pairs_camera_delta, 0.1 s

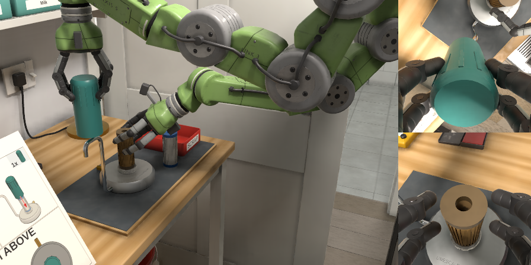R -185 17 1078, -81 50 31, 9 -41 91, 54, tips 18 -35 146, 18 35 147, -18 35 147, -18 -35 147. L -243 -88 908, 0 91 41, 98 -8 19, 38, tips 18 27 146, 18 -27 146, -18 -28 146, -18 28 146. Base. Camera 592, 1 -91 -41

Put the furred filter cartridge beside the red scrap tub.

R: position x=+0 y=+0 z=+0 grip=-8 thumb thumb_x=+0 thumb_y=+5 thumb_z=+0 index index_x=+0 index_y=-5 index_z=+0 middle middle_x=+0 middle_y=-5 middle_z=+0 ring ring_x=+0 ring_y=+5 ring_z=+0 | L: position x=+0 y=+0 z=+0 grip=-15 thumb thumb_x=-1 thumb_y=-30 thumb_z=-13 index index_x=+3 index_y=+43 index_z=-22 middle middle_x=+3 middle_y=+44 middle_z=-22 ring ring_x=+3 ring_y=-43 ring_z=-22 | base forward=+0 left=+0 turn_left=+0.0
